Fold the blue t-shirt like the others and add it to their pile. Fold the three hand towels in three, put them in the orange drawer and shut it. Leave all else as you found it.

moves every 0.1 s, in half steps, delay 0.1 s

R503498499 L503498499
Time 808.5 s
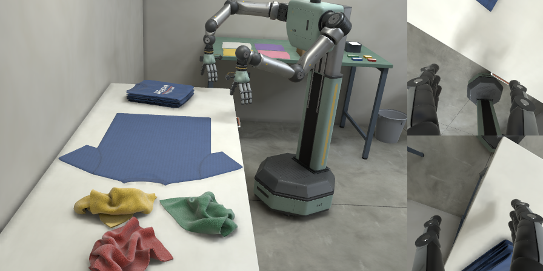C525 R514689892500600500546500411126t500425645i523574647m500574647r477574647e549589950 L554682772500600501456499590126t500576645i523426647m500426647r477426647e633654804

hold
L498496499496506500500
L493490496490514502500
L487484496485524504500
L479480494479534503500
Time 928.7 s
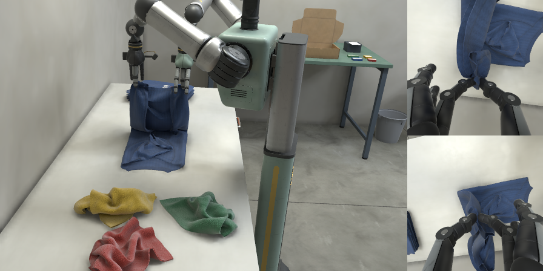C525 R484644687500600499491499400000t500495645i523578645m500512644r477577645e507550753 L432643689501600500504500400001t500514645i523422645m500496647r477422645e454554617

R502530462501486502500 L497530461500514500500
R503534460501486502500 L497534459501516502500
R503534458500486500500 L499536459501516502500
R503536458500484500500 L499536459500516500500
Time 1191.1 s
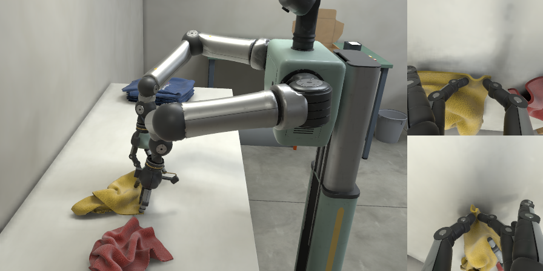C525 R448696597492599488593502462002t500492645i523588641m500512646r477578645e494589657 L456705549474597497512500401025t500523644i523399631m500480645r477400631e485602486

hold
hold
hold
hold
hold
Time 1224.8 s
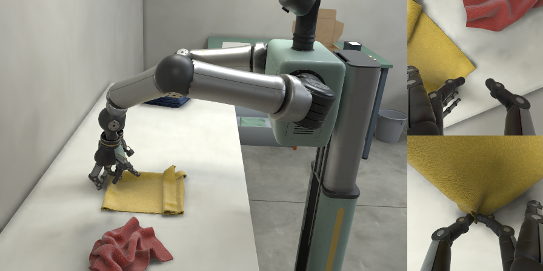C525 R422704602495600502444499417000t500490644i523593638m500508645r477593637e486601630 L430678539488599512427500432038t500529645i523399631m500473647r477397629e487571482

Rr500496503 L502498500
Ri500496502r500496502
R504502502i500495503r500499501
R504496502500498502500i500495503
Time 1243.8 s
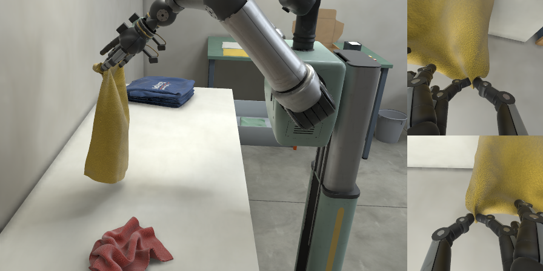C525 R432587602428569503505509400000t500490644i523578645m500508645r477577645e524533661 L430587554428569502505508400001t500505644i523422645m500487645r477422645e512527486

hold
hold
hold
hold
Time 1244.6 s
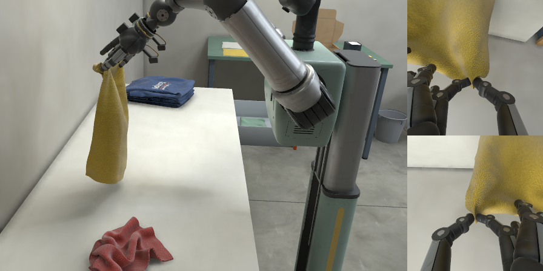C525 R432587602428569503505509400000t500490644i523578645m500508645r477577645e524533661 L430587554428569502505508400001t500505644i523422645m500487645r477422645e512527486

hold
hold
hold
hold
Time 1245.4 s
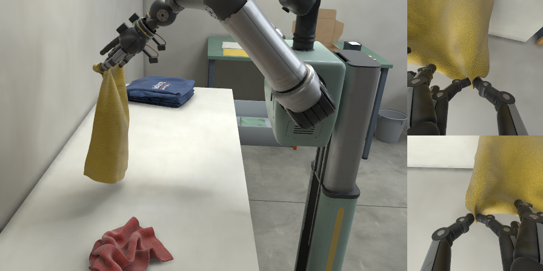C525 R432587602428569503505509400000t500490644i523578645m500508645r477577645e524533661 L430587554428569502505508400001t500505644i523422645m500487645r477422645e512527486

hold
hold
hold
R502498498496504500500 L502498498504496500500
R500498498492508498500 L502498498508494498500
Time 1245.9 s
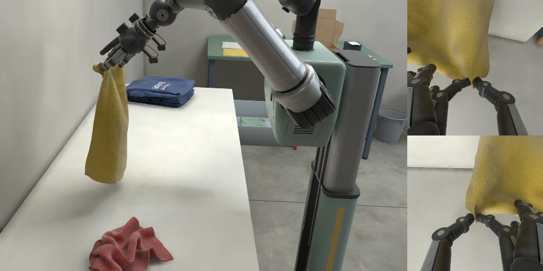C525 R432587602428569503505509400000t500490644i523578645m500508645r477577645e524533661 L430587554428569502505508400001t500505644i523422645m500487645r477422645e512527486

R500498500486514498500 L500498498512490498500
R498498500480518498500 L498500496516486498500
R496498500478520498500 L496500496520482498500
R496498502476522498500 L496498498522482496500e500498502
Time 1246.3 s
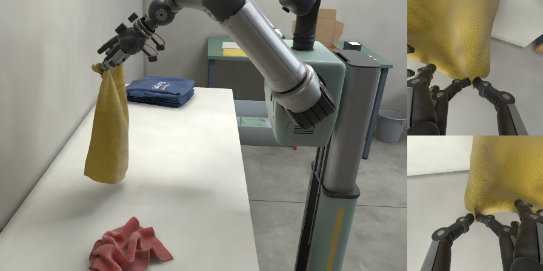C525 R431587602429570502495498400000t500490644i523578645m500508645r477577645e523534662 L429587554429570503512517402001t500505644i523422645m500487645r477422645e511528485

R498500502474524498500 L496498498522482496500e508490506
R498498500474524498500 L498496496520480498500
R498498500474524498500 L498498496522480498500
R496498500474524496500 L496498498522482498500
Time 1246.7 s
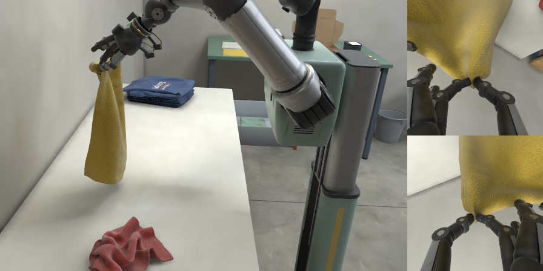C525 R430588603430572501478480405000t500490644i523578645m500508645r477577645e522535662 L428588554431572504527531409001t500505644i523422645m500487645r477422645e512527485

R496500500474524496500 L494500496522480496500
R496498500474524498500 L496500496522480496500
R496498502474524498500e496504500 L498498496522482498500
R498498502476524496500 L498498496522482498500
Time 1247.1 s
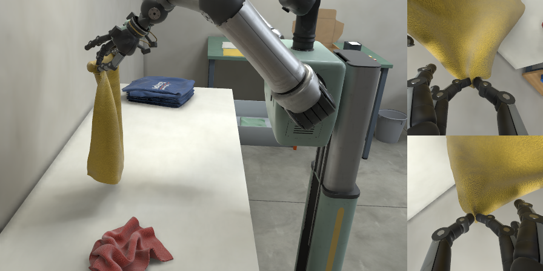C525 R428588603432573499461462416000t500490644i523578645m500508645r477577645e520538663 L426588553432573506541544420001t500505644i523422645m500487645r477422645e510529484

R498498498478522498500 L498498496520482496500
R498498498478520498500 L498498496518484496500
R498500500482516498500 L498498498514488498500
R500498502490510500500 L500498498510492500500
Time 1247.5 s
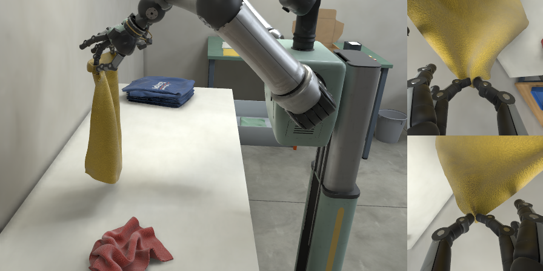C525 R427588604433574497447449432000t500490644i523578645m500508645r477577645e520538664 L425588553434574508552554434001t500505644i523422645m500487645r477422645e509531482

R502498500494504500500 L502498498
L504498498500498500500
R504498498500500500500
hold
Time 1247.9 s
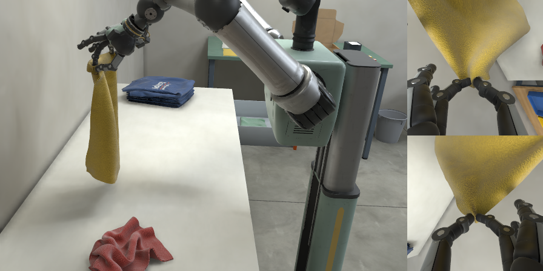C525 R427588604433574496444446437000t500490644i523578645m500508645r477577645e520539665 L425588553433574508555556438001t500505644i523422645m500487645r477422645e508532482

hold
hold
hold
hold
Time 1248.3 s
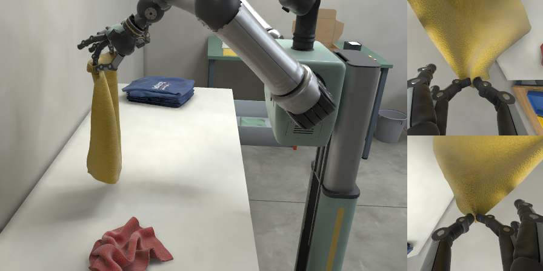C525 R427588604433574496444446437000t500490644i523578645m500508645r477577645e520539664 L425588553434574508555556438001t500505644i523422645m500487645r477422645e508532482

hold
hold
hold
hold
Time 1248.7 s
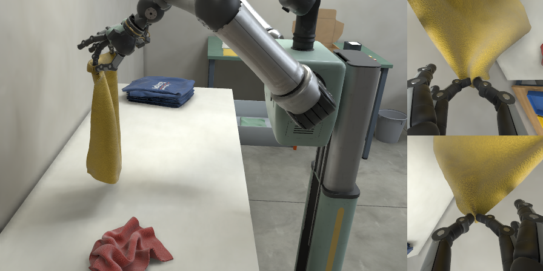C525 R427588604433574496444446437000t500490644i523578645m500508645r477577645e520539664 L425588553434574508555556438001t500505644i523422645m500487645r477422645e508532482

hold
hold
hold
hold
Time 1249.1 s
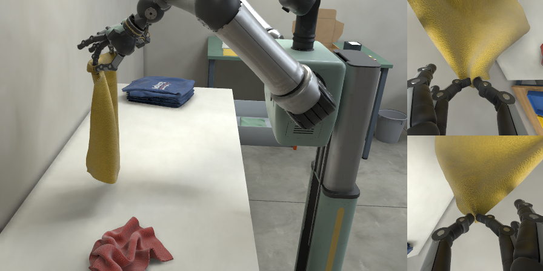C525 R427588604433574496444446437000t500490644i523578645m500508645r477577645e520539664 L425588553434574508555556438001t500505644i523422645m500487645r477422645e508532482

hold
hold
hold
hold
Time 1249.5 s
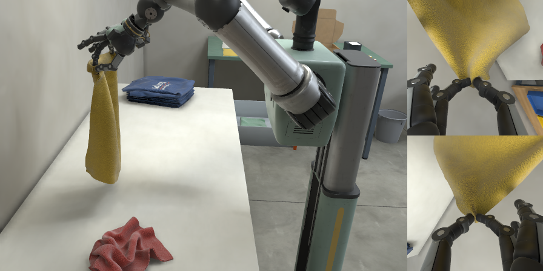C525 R427588604433574496444446437000t500490644i523578645m500508645r477577645e520539664 L425588553434574508555556438001t500505644i523422645m500487645r477422645e508532482

hold
hold
R502500498502500500500 L502500498
R500502498504498502500 L500504500498502502500
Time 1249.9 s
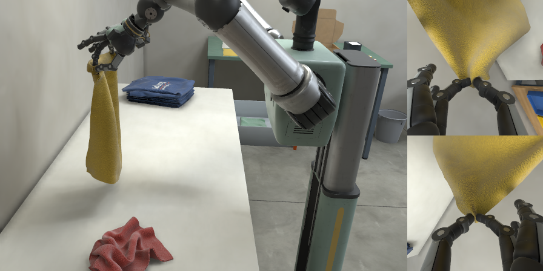C525 R427588604433574497444447437000t500490644i523578645m500508645r477577645e519539664 L425588553434574508555556438001t500505644i523422645m500487645r477422645e508532482

R500504498506494502500 L500506500494504502500
R500508498508492502500 L500508500494506502500
R500510498510492502500 L500508500492508502500e500498506
R500512498512492502500 L500510498490508502500
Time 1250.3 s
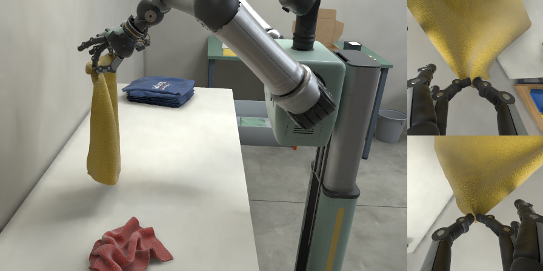C525 R426590604432573497448449432000t500490644i523578645m500508645r477577645e519540664 L424590553433574507552554434001t500505644i523422645m500487645r477422645e508532482

R500512498512490502500 L502512500488510502500
R502516498514488502500 L502516500488510504500
R502518498516486504500 L500518500486512504500
R502520498518484504500 L502520500486512504500
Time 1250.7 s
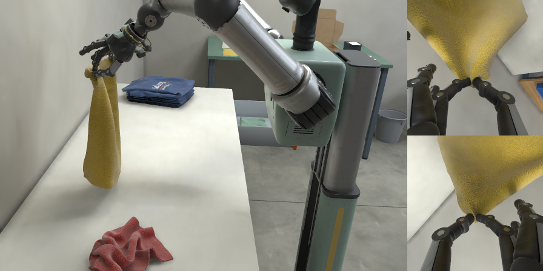C525 R426593604431573499454456423000t500490644i523578645m500508645r477577645e518540664 L424593553431573506545549426001t500505644i523422645m500487645r477422645e508532484

R506520498518484502500 L508522498486512502500
R514522498518482500500 L514522498486514500500
R524522498518480500500e504498504 L522522498488514498500
R532522497518480498500 L532522497488514498500
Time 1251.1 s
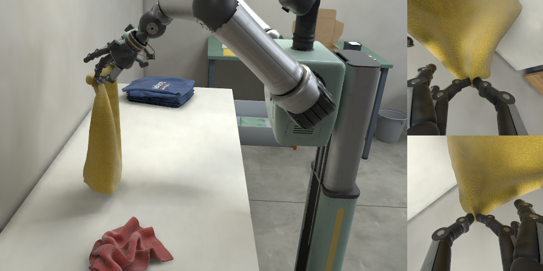C525 R427598603431572500465467412000t500490644i523578645m500508645r477577645e518541664 L425598553431572505537541417001t500505644i523422645m500487645r477422645e507533484

R538520497518480498500 L540522497488512498500
R544524497520480498500 L544522497488512498500
R546526499520480498500 L544524497486514498500e506496498
R544526497518482498500 L544528497488514498500e506494500
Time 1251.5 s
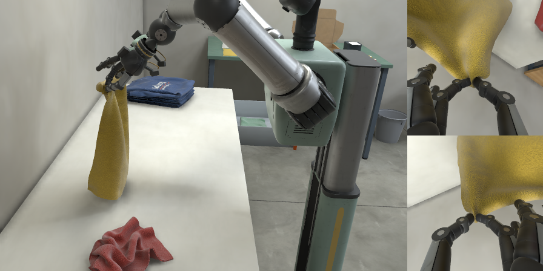C525 R437605603432573500481482404000t500490644i523578645m500508645r477577645e520540667 L435604553433574505528531409001t500505644i523422645m500487645r477422645e508532482

R542526497514484496500 L544530499490510496500
R542530497512486492500 L542530497492508494500
R542534497510488490500 L542534497492508492500
R542536495508490490500 L542538497492508490500
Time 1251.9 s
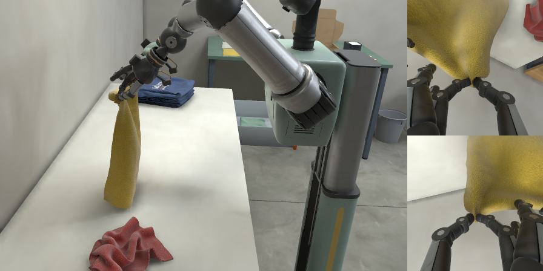C525 R446612603436577500491492401000t500490644i523578645m500508645r477577645e521541668 L444611552436576504522524405001t500505644i523422645m500487645r477422645e508531482

R544538495508490490500 L544540499494508488500
R548540497508490490500e498502498 L546540499494508490500
R546540497508492490500 L546538497494508490500
R546538497508492490500 L546538497494508490500
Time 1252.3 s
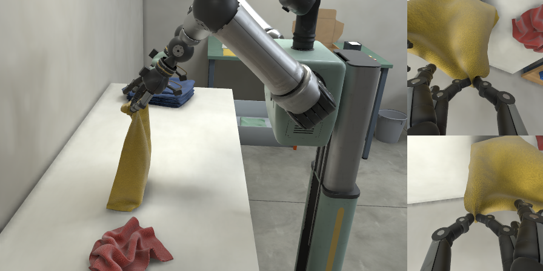C525 R454619603441581500497497400000t500490644i523578645m500508645r477577645e521542668 L452619552441581504518518403001t500505644i523422645m500487645r477422645e507533482

R546540497504494488500 L544538497496506488500
R542538497502496486500 L542540497498504486500e492508504
R542538497502498486500 L544540497498502486500e492508504
R542536497502498486500 L544536499498502486500
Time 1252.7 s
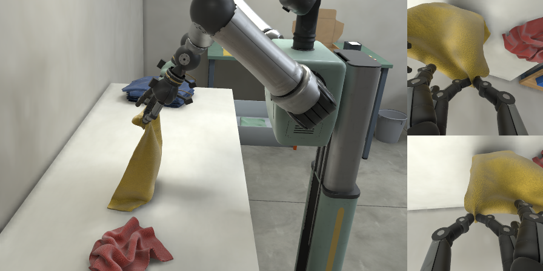C525 R463628602448586500500500400000t500490644i523578645m500507645r477577645e520543669 L461628552449586504516514402001t500505644i523422645m500487645r477422645e506534483

R544538497500498486500 L544536497498502486500
R544538497500498486500 L542538497498504486500
R542538497502498486500e490506496 L542540497498504486500
R542538495502498486500 L542538497498502486500
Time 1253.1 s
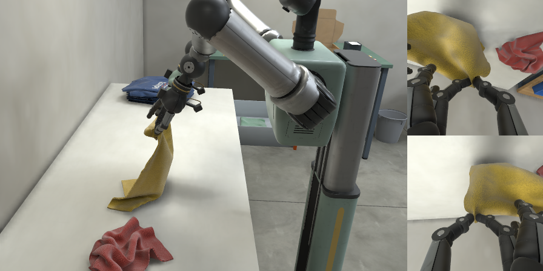C525 R472637602457591499502500400000t500490644i523578645m500507645r477577645e518546669 L470637551458591503515510402001t500505644i523422645m500487645r477422645e503537483

R542538495500498486500 L542538497498502486500
R542538497500498486500t500525485 L542538497500502486500
R542536499502500486500 L542538499500502486500
R542538497502500486500 L542538499498502486500e486516510
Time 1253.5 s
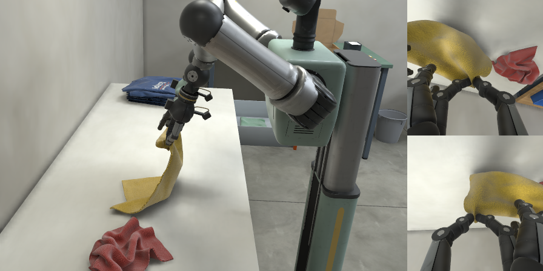C525 R481646602467594499503500400000t500490644i523578645m500507645r477577645e515548668 L479646551468595503514508401001t500505644i523422645m500487645r477422645e500541484

R540536495500498488500 L540538497498502488500e488514514
R538536497500498488500 L538534497498502488500m500535479
R536532497500498488500 L534532497500502488500
R532528497502498490500 L532530497500502490500
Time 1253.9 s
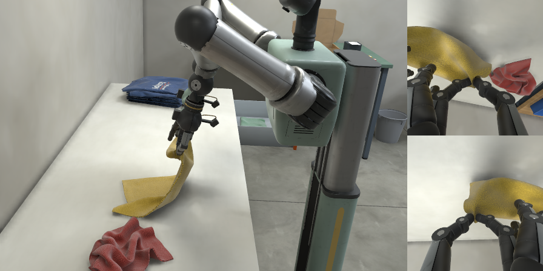C525 R489654601476597499504500400000t500490644i523578645m500507645r477577645e512552667 L488654551476597502514505401001t500505644i523422645m500487645r477422645e497545487

R528524498502498490500 L528526498498502490500
R526522498500498492500 L526522498498502492500
R522518498500500494500e492508496 L522518498500502494500
R518516500500500494500e494504494 L520514500500502494500
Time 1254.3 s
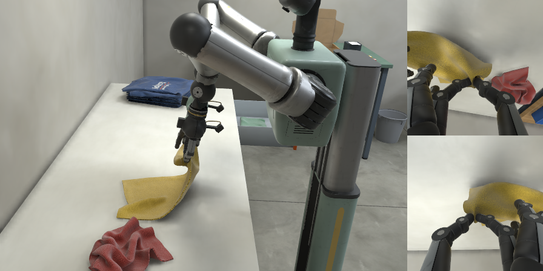C525 R496660601483599500505500400000t500490644i523578645m500507645r477577645e509555665 L494660550483599501512503401001t500505644i523422645m500487645r477422645e494549488

R514512498e494506496 L514510498
R512508498500500496500 L510508498500500496500
L508506500
hold
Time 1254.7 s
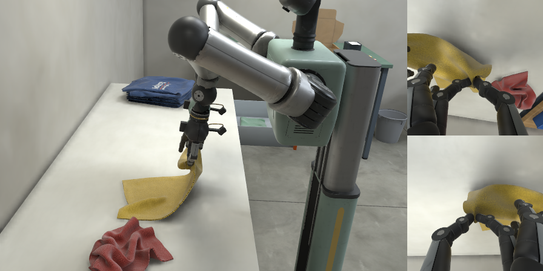C525 R498662601486599500505500400000t500490644i523578645m500507645r477577645e508556665 L496662550486599501512503401001t500505644i523422645m500487645r477422645e493551488

hold
hold
L502498498
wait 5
R504500498500498500500 L508502498
R504502498502496498500 L516506498500496496500
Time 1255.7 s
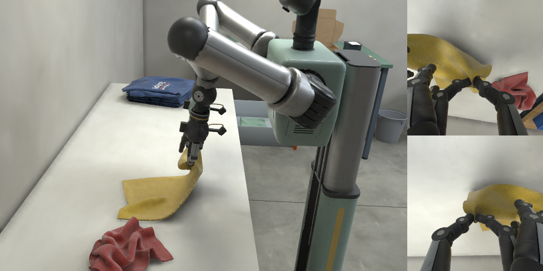C525 R498662601486599500505500400000t500490644i523578645m500507645r477577645e508556665 L496662550486599501512503401001t500505644i523422645m500487645r477422645e493551488

R506504498502494494500 L526512498500494494500
R506506498500492490500 L530518498500492492500
R508508498500490490500 L532520497500490490500
R506510498500490490500 L534522497500490488500
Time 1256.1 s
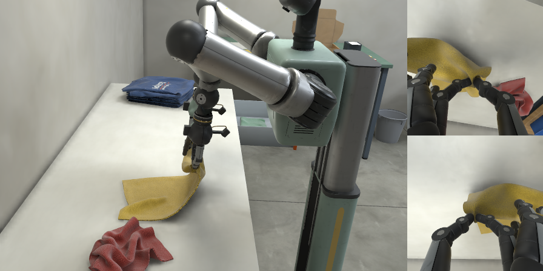C525 R498663601490600500509500400000t500490644i523578645m500507645r477577645e507557665 L500665550490600500516502401001t500505644i523422645m500487645r477422645e492553489

R506512496502490490500 L534524497500490490500
R506514496502490492500 L532526499500490490500
R506516496500490494500 L530526500500492492500e490520510
R506516496500488496500 L530528502500492496500e490520516
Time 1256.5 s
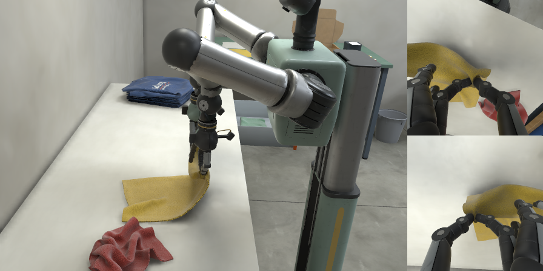C525 R499667600498600500517500402000t500490644i523578645m500507645r477577645e505560664 L508671550499600499525500403001t500505644i523422645m500487645r477422645e489560491

R508518498500486498500 L528528504502492500500e490524516
R508520498500488500500 L526528504502492500500e492524520
R504516496500490500500 L520522502500494500500e492520516
R502512496500492500500 L514516500500496500500
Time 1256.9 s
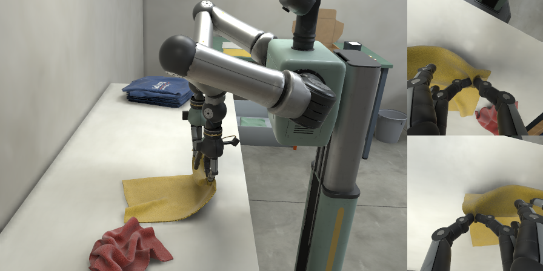C525 R501671600500600499526500403000t500490644i523578645m500507645r477577645e503562663 L513677551500600500530500405001t500505644i523422645m500487645r477422645e487564496

R504506498 L508508500
hold
hold
hold
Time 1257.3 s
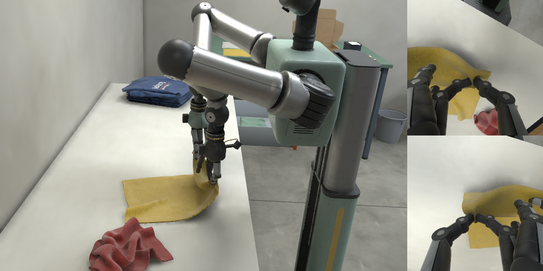C525 R501672599500600499529499404000t500490644i523578645m500507645r477577645e503563663 L515679551500600500531500405001t500505644i523422645m500487645r477422645e487565496

hold
hold
R494508496 L496506496
R484520494 L490516494
R474532492502502500500 L484526490500502500500
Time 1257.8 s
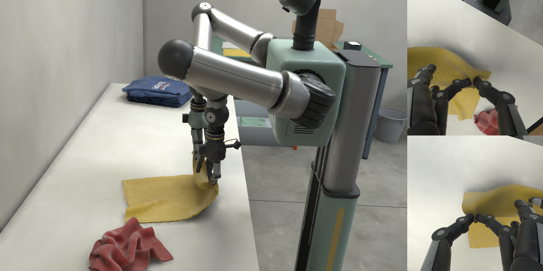C525 R500673599500600499528499404000t500490644i523578645m500507645r477577645e503564663 L514679551500600500531500405001t500505644i523422645m500487645r477422645e487566496

R468540489 L478532488500504500500
R466542487 L474534488500504500500
R464542489e482524480 L474534488
R464544489500502502500 L474532490500502502500
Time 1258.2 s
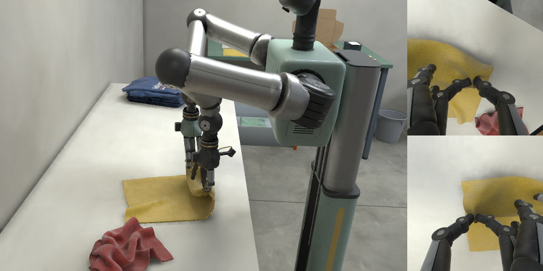C525 R492682597500600500527500404000t500490644i523578645m500507645r477577645e497571657 L508687549500600500529500404001t500505644i523422645m500487645r477422645e485572493

R464542489 L472530488
R462540489 L470530488e498516492
R462540489e486540488 L470528488
R470532490e490546494 L476522492
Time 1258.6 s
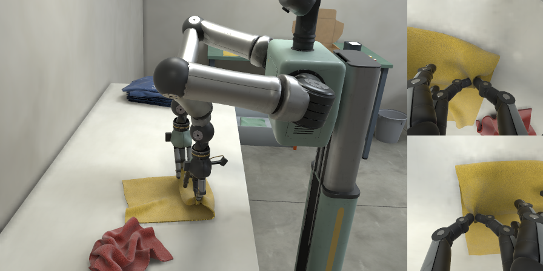C525 R485691595500600500526500404000t500490644i523578645m500507645r477577645e494575654 L503693547500600500528500404001t500505644i523422645m500487645r477422645e485575491

R480522494e494536496 L484516494
R492510496e496516496 L492506496
L500500498
hold
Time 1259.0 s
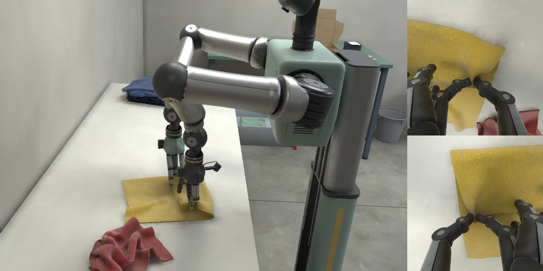C525 R479696594500600500526500404000t500490644i523578645m500507645r477577645e493582653 L498697546500600500528500404001t500505644i523422645m500487645r477422645e485577490

R502498500
hold
hold
hold
R496506498 L498504498
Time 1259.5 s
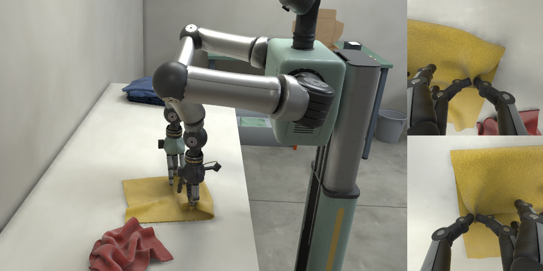C525 R479696594499600500526500404000t500490644i523578645m500507645r477577645e493582653 L498697546500600500528500404001t500505644i523422645m500487645r477422645e484577490

R488514496 L496510496
R484518496 L494514496
R486518496 L494514496
R488518496 L494514494
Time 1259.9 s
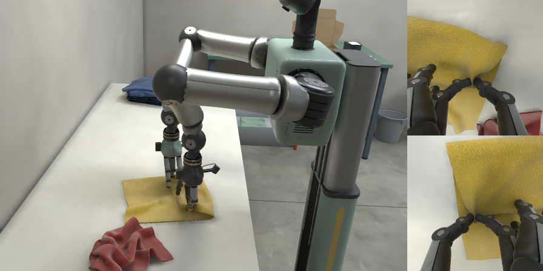C525 R476700593500600500526500404000t500490644i523578645m500507645r477577645e492585651 L497700545500600500528500404001t500505644i523422645m500487645r477422645e484579490

R488516496 L494512494
R494510498
L500502500
R502498500 L502500500
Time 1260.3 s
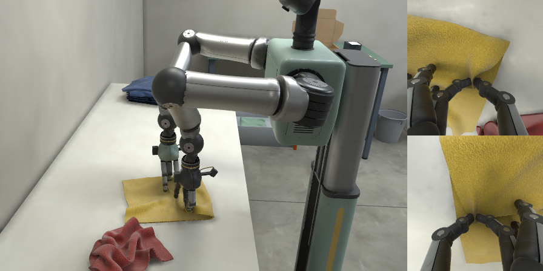C525 R474702593499600500526500404000t500490644i523578645m500507645r477577645e491587650 L496702545500600500528500404001t500505644i523422645m500487645r477422645e484581489

hold
Rt500525486m500467478 Lm500534480
R500500502t500515491i500506497m500477487r500507497 L502500498t500486491i500494497m500525488r500493497e500508494
R500500504t500497498i500514492m500500498r500514492 L504500496t500507498i500483491m500504498r500484491e502516486
R500500506t500483500i500521487m500518501r500521487e504498504 L504500494t500521501i500480488m500488502r500481489e500516484
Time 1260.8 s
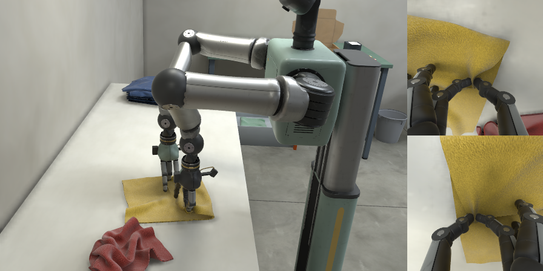C525 R474702593499600500526500404000t500489644i523581644m500507645r477580644e491587650 L496702544500600500528500404001t500506644i523420644m500487645r477419644e484581489

R500498506t500481501i500518488m500522502 L504498492t500523501i500484489m500484502r500485490e502516484
R500496506t500482501i500513491m500523502r500511492 L504498494t500521501i500489491m500482503r500489491
R502500506t500491500m500510501r500507494 L504502492t500511500m500491501r500493494
R500498506t500495500m500504501 L502498494t500504500m500497500
